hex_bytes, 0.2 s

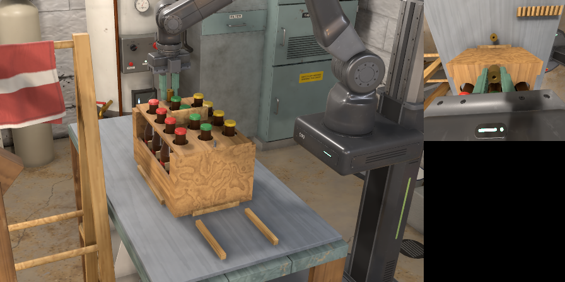R -104 537 1383, 0 100 0, 88 0 48, 23. Base. Camera 741, 1 44 90, 100 -3 0

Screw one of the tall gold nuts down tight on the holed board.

80C8008018027FE810FFF800800800
